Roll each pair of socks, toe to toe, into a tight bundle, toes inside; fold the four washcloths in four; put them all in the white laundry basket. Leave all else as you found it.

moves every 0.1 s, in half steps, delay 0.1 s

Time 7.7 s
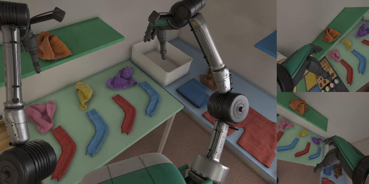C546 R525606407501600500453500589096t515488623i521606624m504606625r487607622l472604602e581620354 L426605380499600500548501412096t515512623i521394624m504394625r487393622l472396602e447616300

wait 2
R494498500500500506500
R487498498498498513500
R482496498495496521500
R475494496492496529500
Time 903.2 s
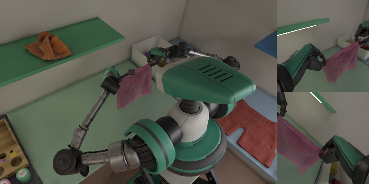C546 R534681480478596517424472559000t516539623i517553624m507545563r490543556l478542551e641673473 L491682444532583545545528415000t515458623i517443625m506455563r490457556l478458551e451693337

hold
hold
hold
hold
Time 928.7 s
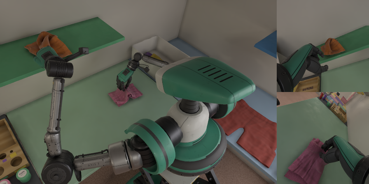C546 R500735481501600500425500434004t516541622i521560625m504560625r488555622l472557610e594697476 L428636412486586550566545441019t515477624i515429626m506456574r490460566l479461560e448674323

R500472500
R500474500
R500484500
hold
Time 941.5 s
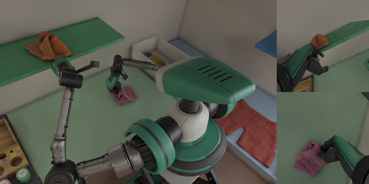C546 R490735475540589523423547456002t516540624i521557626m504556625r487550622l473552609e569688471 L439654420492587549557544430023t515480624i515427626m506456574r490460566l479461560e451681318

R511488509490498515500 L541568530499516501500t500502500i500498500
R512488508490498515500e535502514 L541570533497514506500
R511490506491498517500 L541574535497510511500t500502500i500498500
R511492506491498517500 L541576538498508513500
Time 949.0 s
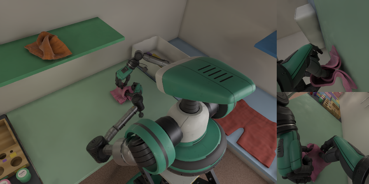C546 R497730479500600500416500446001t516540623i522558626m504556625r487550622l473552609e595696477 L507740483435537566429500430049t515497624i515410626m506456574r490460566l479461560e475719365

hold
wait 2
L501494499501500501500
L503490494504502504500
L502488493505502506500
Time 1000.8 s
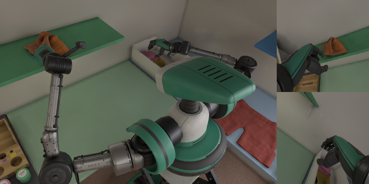C546 R540687516460586532435449556045t515516624i521577625m504577625r487578622l472579609e656663461 L426634412489587548572540444019t515477624i515429625m507456574r490459566l478461559e449665317

R469454422510494507500
R463454425510496507500
R456458429505496506500
R453460435505494506500e442568546
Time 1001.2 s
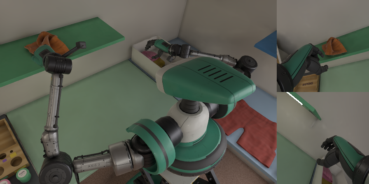C546 R533677499454581536436442550045t515516624i521577625m504577625r487578622l472579609e655665462 L427634412489587548572540444019t515477624i515429625m507456574r490459566l478461559e449665317

R447460437505494506500e425568551
R443460439505494506500e405562553
R440460441505494506500e392552549
R438464440504496507500e388538541
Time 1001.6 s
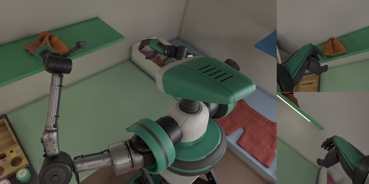C546 R522668485449578537437437545046t515516624i521577625m504577625r487578622l472579609e640679473 L427634412489587548572540444019t515477624i515429625m507456574r490459566l478461559e449665317

R438460440504496507500
R440462441505494506500
R438462443505494506500
R438464443504494507500
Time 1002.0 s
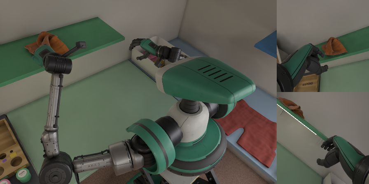C546 R509660472444574538438433541046t515516624i521577625m504577625r487578622l472579609e615685480 L426634412489587548572540444019t515477624i515429625m507456574r490459566l478461559e449665317

R437464444504496507500
R434466447504496507500e405480498
R428470449503496506500e408476493
R427474454504496504500e411476484
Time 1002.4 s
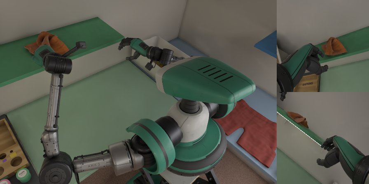C546 R495652460439570538441429537046t515516624i521577625m504577625r487578622l472579609e593682481 L426634412489587548572540444019t515477624i515429625m507456574r490459566l478461559e449665317

R422476458504498504500e416478480
R419476460503498506500e420476476
R419478460503496506500
R418480462503496506500
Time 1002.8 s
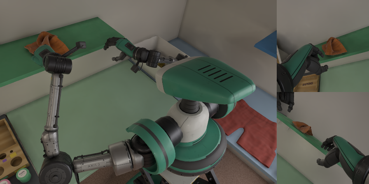C546 R478647451437568538442426535046t515516624i521577625m504577625r487578622l472579609e574677476 L426634412489587548572540444019t515477624i515429625m507456574r490459566l478461559e449665317

R418484467503498506500
R417486473501498504500
R416490480e450480464
R417494487e455478463
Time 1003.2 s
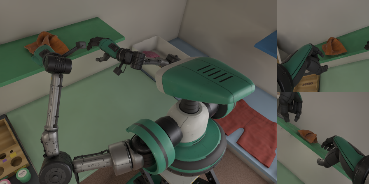C546 R460643443434565538443424532046t515516624i521577625m504577625r487578622l472579609e560673468 L426634412489587548572540444019t515477624i515429625m507456574r490459566l478461559e449666318

R418498494e457482463
R422502499e464478468
R450502503e481482482
Re497492497
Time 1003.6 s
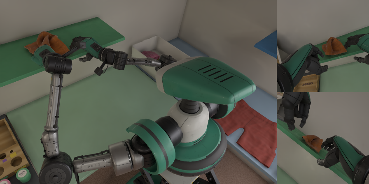C546 R442643440434565538443424532046t515516624i521577625m504577625r487578622l472579609e550668460 L426634412489587548572540444019t515477624i515429625m507456574r490459566l478461559e449665317

hold
hold
hold
hold
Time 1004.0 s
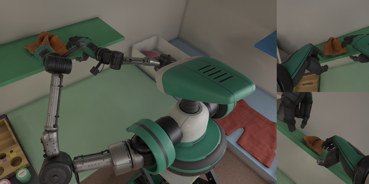C546 R440643441434565538444424532046t515516624i521577625m504577625r487578622l472579609e550666460 L427634412489587548572540444019t515477624i515429625m507456574r490459566l478461559e449665317

R497502500t500499500i500501500r500501500l500501500 L500500500
R499506501501500501500
R499510501i500502500m500501500r500501500l500502500
R499510501t500499500i500501500r500501500
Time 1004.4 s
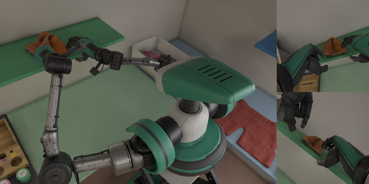C546 R440643441434564538444423531046t515516624i521578625m504577625r487578622l472580610e550667460 L426634412489587548572540444019t515477624i515429625m507456574r490459566l478461559e449665317

R499510501
R499512501t500499500i500501500m500501500r500501500
R499512501499500501500t500499500
R499510501t500499500m500501500r500501500l500501500
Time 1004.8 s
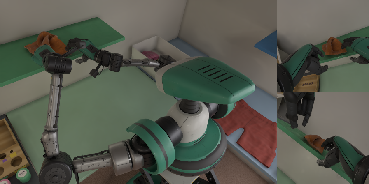C546 R439646441433564538444423531048t515515624i521579625m504578625r487579622l472581610e550668460 L427634412489587548572540444019t515477624i515429625m507456574r490459566l478461559e449665317

R497510503t500499500m500501500
R496510504
R497510506t500499500i500501500m500501500r500501500
R498508504
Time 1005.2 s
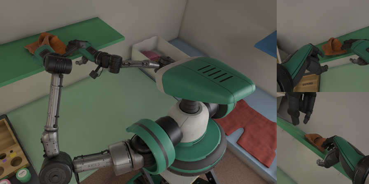C546 R438648442433564538445423532050t515514624i521579625m504580625r487580622l472582610e550670460 L427634412489587548572540444019t515477624i515429625m507456574r490459566l478461559e449665317

R497508503
R497508503
R499508501
R501508501
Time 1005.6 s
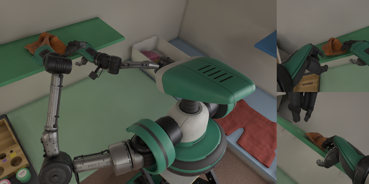C546 R438650442433564538445423532051t515514624i521580625m504580625r487581622l472582610e551671460 L427634412489587548572540444019t515477624i515429625m507456574r490459566l478461559e449665317

R501508501
hold
R500498500
hold
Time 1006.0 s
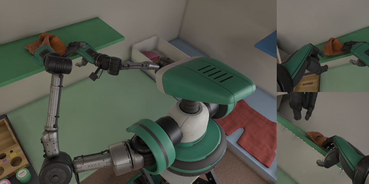C546 R438651443433564538445423532053t515514624i521582625m504581625r487581622l472582610e551672460 L427634412489587548572540444019t515477624i515429625m507456574r490459566l478461559e449665317

Ri499498500
Rm500499500
hold
Rm500498500
Ri500498500
R501502499
R504502496t500502500i500496500m500497500r500498500l501498500
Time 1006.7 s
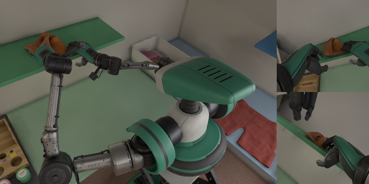C546 R438651443433564538445423532052t515514624i521581625m504580625r487581622l472582610e551672460 L427634412489587548572540444019t515477624i515429625m507456574r490459566l478461559e449665317

R506500495500500497500t500505500i500498500m500499500r500494500l501495500
R507498493t501512498i500494499m500496499
R506496492t500503500i500495500m500495500r500497500l500498500
R506496492t500503500m500495500r500497500l500497500
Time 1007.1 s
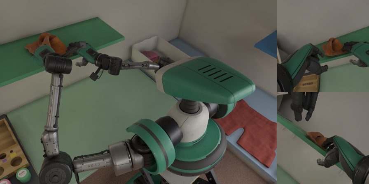C546 R439651442434564538444423532046t515519624i521580625m504580625r487576622l473578610e551672460 L427634412489587548572540444019t515477624i515429625m507456574r490459566l478461559e449665317

R507496493i500495500m500495500
R509496492t500503500i500495500m500494500r500495500l500497500
R507494493t500503500i500495500l500497500
R507494493i500495500m500494500l500497500
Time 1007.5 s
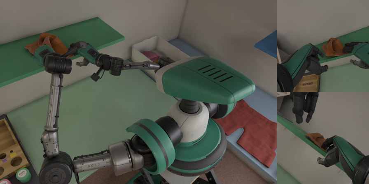C546 R440650440434564538444424532039t515522624i521576625m504575626r487573622l473575610e551671460 L427634412489587548572540444019t515477624i515429625m507456574r490459566l478461559e449665317

Rt500501500i500498500m500498499r500498500l500496500
Rt500509498i500494499m500496499r500497500l500496500
Rt500501500i500497500m500497500r501500500l500500499
Rt500506499i500495499m500497499r500497500l500497500
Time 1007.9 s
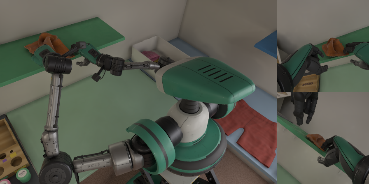C546 R441649439434564538444424532032t515525624i521572626m504572625r487569622l473571610e551671460 L427634412489587548572540444019t515477624i515429625m507456574r490459566l478461559e449665317

R500500500t500496501i500499500m500499500r500501500l500501500
Rt500498501i500497500m500497500
R496496501501502501500t500500501m500498500r500497500l500497500
R491492505501502504500t500500501i500498500r500499500l500499500
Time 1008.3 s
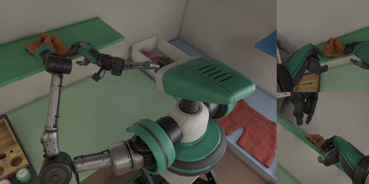C546 R441649439433564538444423532029t515526624i521570626m504570626r488569622l473571609e551671460 L427634412489587548572540444019t515477624i515429625m507456574r490459566l478461559e449665317

R488488505501500504500t500503499i500498499m500499499r500496500l500496500e500488500
R490486504503500506500t500507498i500495499m500497499r500496500l500496500e501482501
R494488503503500506500t500502500i500496500m500496500r500499500l500499500e501486501
R499492501t500503499i500499500m500499500r500499500l500499500
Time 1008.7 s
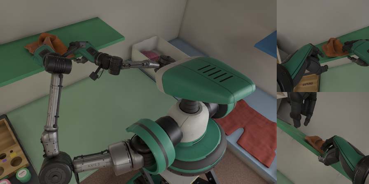C546 R439646440432561540447421531020t515531623i521566625m504567625r488564622l472566609e550669460 L426634412489587548572540444019t515477624i515429625m507456574r490459566l478461559e449665317

R497492500503500503500t500498501m500500501r500499500l500499500
R497490500504500504500t500502500i500496500m500496500r500496500l500496500
R499492499t500502501i500497501
R501494499t500501500i500496500m500495500r500495500l500496500
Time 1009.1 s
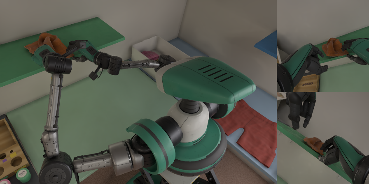C546 R438645440430559541449419529018t515530624i521563625m504564625r488562622l472564609e550668460 L426634412489587548572540444019t515477624i515429625m507456574r490459566l478461559e449665317

R500494500t500499500i500495500m500495500l500497500
Rt500501500i500497500m500498500l500497500
R500498500t500506498i500498499m500500499r500498500l500497500
Rt500510498i500497499m500500499r500497500l500497500
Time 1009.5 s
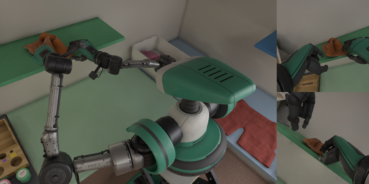C546 R438644440430559541449419529013t515530624i521559625m504559625r488558622l472560609e550668460 L427634412489587548572540444019t515477624i515429625m507456574r490459566l478461559e449665317

R501498501
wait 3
Rl500499500
Ri500499500r500499500
hold
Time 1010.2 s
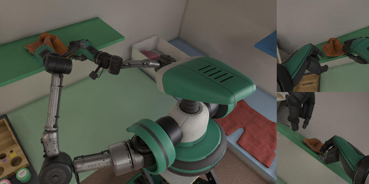C546 R439644440430559540449419529007t516535624i520556625m504559624r488555622l472556609e550668460 L427634412489587548572540444019t515477624i515429625m507456574r490459566l478461559e449665317

Rt500506499
Rm500499501
Rm500499500
Rt500506498i500499500m500498500r500499500l500499500
Rt500507498
hold
Ri500499500m500499500r500499500l501499500
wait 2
R500494503i500499499m500499500r500499500l500499500
R504490502499500501500
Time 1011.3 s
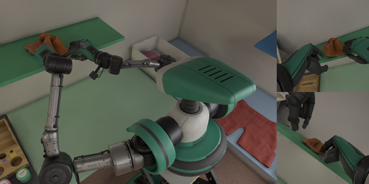C546 R439644440430559540449419529004t516536624i520554625m504557624r488553622l473555609e550668460 L427634412489587548572540444019t515477624i515429625m507456574r490459566l478461559e449665317

R507490499t500506498
R511490498t500506498i500497499
R514486498t500505499
R518484499
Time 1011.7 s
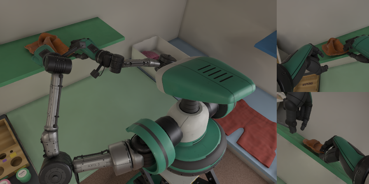C546 R440642440430559540449419530001t516539623i521556624m504556625r488552622l472554609e551667460 L426634412489587548572540444019t515477624i515429625m507456574r490459566l478461559e449665317

R525484501
R528486504m500499500
R534488504500498497500i500496499
R538490506499496496500t500505498
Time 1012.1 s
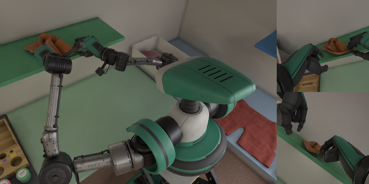C546 R446639440430559540449419530001t516540624i521556625m504556625r488552622l472554609e553667462 L427634412489587548572540444019t515477624i515429625m507456574r490459566l478461559e449665317

R542492507497494497500r500499500l500499500e529498525
R545492507497496497500
R546492509499496496500
R545492507497496494500
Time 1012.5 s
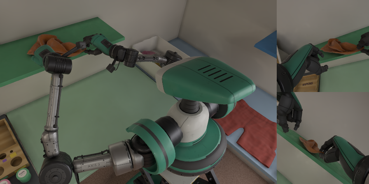C546 R455637442430561537446421529001t516539624i521556625m504555625r488551622l472553609e558667467 L427634412489587548572540444019t515477624i515429625m507456574r490459566l478461559e449665317

R545494507497494494500
R545496507497494494500
R546498509
R546498509497496497500
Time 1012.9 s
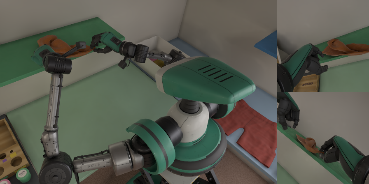C546 R464636443431564533442423528001t516539624i521556625m504555625r488551622l472553609e565668472 L427634412489587548572540444019t515477624i515429625m507456574r490459566l478461559e449665317

R546498509496496496500e535502520
R548502510496496496500e536502518
R548502510496496496500e538504517
R548500510496496496500
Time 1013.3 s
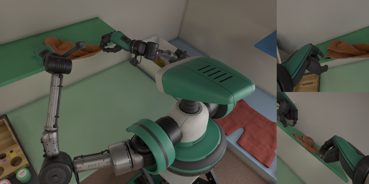C546 R475636445431566529440425528001t516539624i521555625m504555625r488551622l472553609e572669476 L426634412489587548572540444019t515477624i515429625m507456574r490459566l478461559e449666318

R546500509496496496500
R544502509497496497500
R527500505
hold
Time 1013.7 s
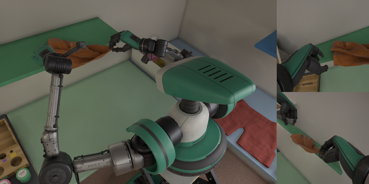C546 R484637447432569526437427528001t516539624i521555625m504555625r488551622l472553609e580671479 L427634412489587548572540444019t515477624i515429625m507456574r490459566l478461559e449665317

R500500500500500497500
hold
hold
hold
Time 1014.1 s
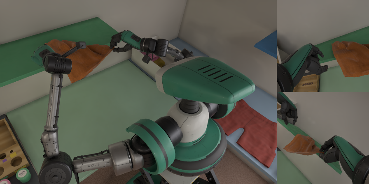C546 R484637447433569526436428528001t516539624i521555625m504555625r488551622l472553609e581671479 L426634412489587548572540444019t515477624i515429625m507456574r490459566l478461559e449665317

hold
hold
hold
hold
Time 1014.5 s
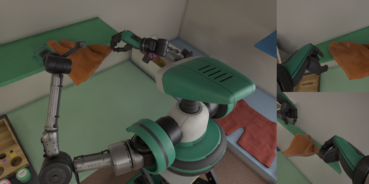C546 R484637448433569526436428528001t516539624i521555625m504555625r488551622l472553609e580671479 L427634412489587548572540444019t515477624i515429625m507456574r490459566l478461559e449665317

hold
hold
hold
hold
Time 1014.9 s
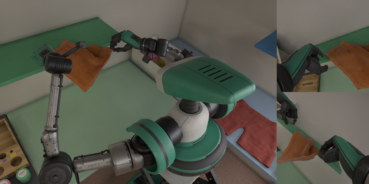C546 R484637448433569526436428528001t516539623i521555625m504555625r488551622l472553609e580671479 L427634412489587548572540444019t515477624i515429625m507456574r490459566l478461559e449665317

hold
hold
hold
hold
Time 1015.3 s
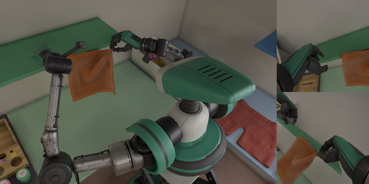C546 R484637447433569526436428528001t516539623i521556625m504555625r488551622l472553609e580671479 L427634412489587548572540444019t515477624i515429625m507456574r490459566l478461559e449665317

hold
hold
hold
hold
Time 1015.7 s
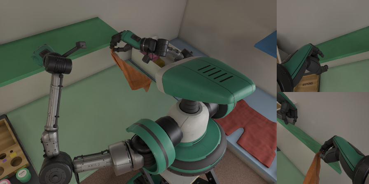C546 R484637448433569526436428528001t516539623i521556625m504555625r488551622l472553609e580671479 L427634412489587548572540444019t515477624i515429625m507456574r490459566l478461559e449665317

hold
hold
hold
hold
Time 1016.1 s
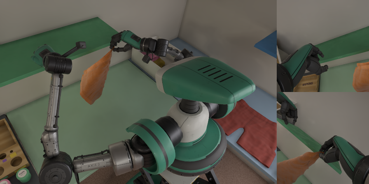C546 R484637448433569526436428528001t516540623i521556625m504555625r488551622l472553609e580671479 L427634412489587548572540444019t515477624i515429625m507456574r490459566l478461559e449665317

hold
hold
hold
hold
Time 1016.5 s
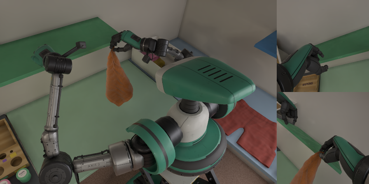C546 R484637448433569526436428528001t516540623i521556625m504555625r488551622l472553609e580671479 L427634412489587548572540444019t515477624i515429625m507456574r490459566l478461559e449665317

hold
hold
hold
hold
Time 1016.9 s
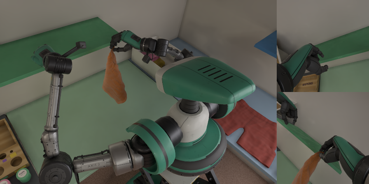C546 R484637448433569526436428528001t516540623i521556625m504555625r488551622l472553609e580671479 L427634412489587548572540444019t515477624i515429625m507456574r490459566l478461559e449665317

hold
hold
hold
hold
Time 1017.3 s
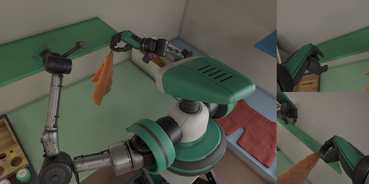C546 R484637448433569526436428528001t516540623i521556625m504555625r488551622l472553609e580671479 L427634412489587548572540444019t515477624i515429625m507456574r490459566l478461559e449665317

hold
hold
hold
hold
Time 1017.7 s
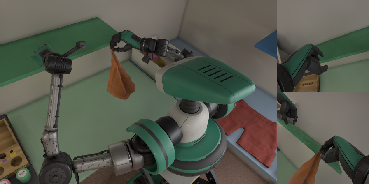C546 R484637448433569526436428528001t516540623i521556625m504555625r488551622l472553609e580671479 L427634412489587548572540444019t515477624i515429625m507456574r490459566l478461559e449665317

hold
hold
hold
hold
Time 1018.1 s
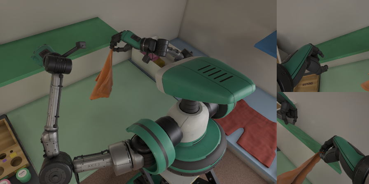C546 R484637448433569526436428528001t516540623i521556625m504555625r488551622l472553609e580671479 L427634412489587548572540444019t515477624i515429625m507456574r490459566l478461559e449665317

hold
hold
hold
hold
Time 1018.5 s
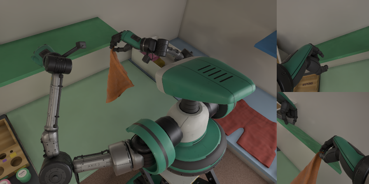C546 R484637448433569526436428528001t516540623i521556625m504555625r488551622l472553609e580671479 L427634412489587548572540444019t515477624i515429625m507456574r490459566l478461559e449665317

hold
hold
hold
hold
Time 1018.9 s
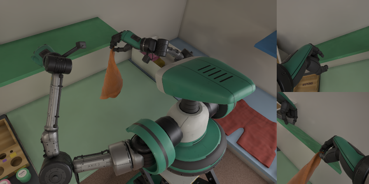C546 R484637448433569526436428528001t516540623i521556625m504555625r488551622l472553609e580671479 L427634412489587548572540444019t515477624i515429625m507456574r490459566l478461559e449665317

hold
hold
hold
hold
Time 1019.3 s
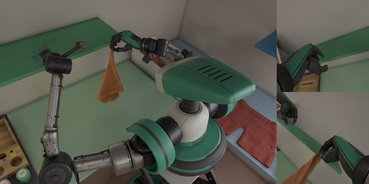C546 R484637448433569526436428528001t516540623i521556625m504555625r488551622l472553609e580671479 L427634412489587548572540444019t515477624i515429625m507456574r490459566l478461559e449665317

hold
hold
hold
hold
